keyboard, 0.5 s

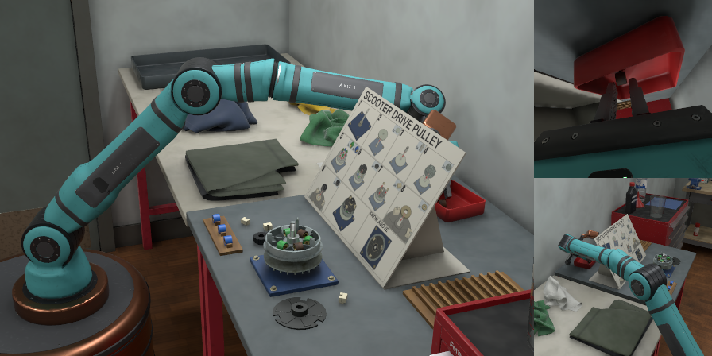R 399 750 1534, 10 73 -68, 99 0 15, 20. Base. Camera 786, 0 42 91, 100 1 0

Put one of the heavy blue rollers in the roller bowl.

> a46 r77 w40 i2 j1 z4
